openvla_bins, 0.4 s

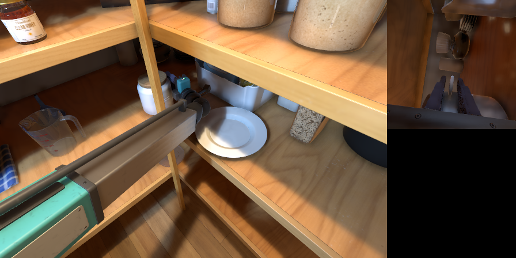R -117 -233 898, -53 -58 62, 6 71 71, 29. Camera 565, -6 -71 -71

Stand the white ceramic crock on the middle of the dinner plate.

128 126 126 128 128 128 0
